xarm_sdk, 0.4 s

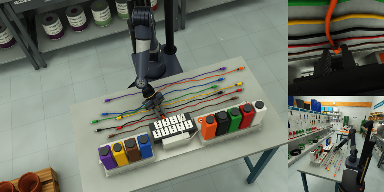R 447 -61 23, 64 27 -72, -39 92 0, 24. Base. Camera 1222 -237 1443, -55 7 -83, 27 96 -10
arm.set_servo_cartesian([447.4, -61.2, 22.8, -179.8, 44.2, -157.1])
arm.set_gripper_position(183)
base.move(0.0, 0.0, 0.0)

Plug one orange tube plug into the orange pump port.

arm.set_servo_cartesian([451.5, -59.2, 15.4, -179.8, 44.3, -157.1])
